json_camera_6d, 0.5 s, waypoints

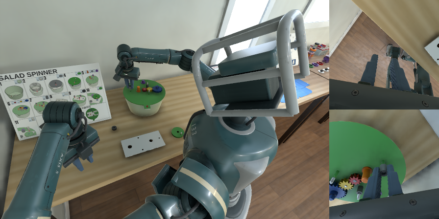R -187 -128 909, -4 57 82, -98 -18 8, 13. L -247 165 520, -9 74 67, 55 -52 65, 24. Base. Camera 695, 9 -73 -68
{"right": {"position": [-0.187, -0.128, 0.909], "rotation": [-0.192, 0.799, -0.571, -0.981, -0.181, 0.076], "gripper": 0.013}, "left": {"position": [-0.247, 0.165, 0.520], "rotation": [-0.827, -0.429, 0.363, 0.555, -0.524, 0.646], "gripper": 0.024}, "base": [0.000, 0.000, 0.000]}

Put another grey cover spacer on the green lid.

{"right": {"position": [-0.188, -0.114, 0.923], "rotation": [-0.192, 0.799, -0.571, -0.981, -0.181, 0.076], "gripper": 0.000}, "left": {"position": [-0.247, 0.165, 0.520], "rotation": [-0.827, -0.428, 0.363, 0.555, -0.524, 0.646], "gripper": 0.024}, "base": [0.000, 0.000, 0.000]}
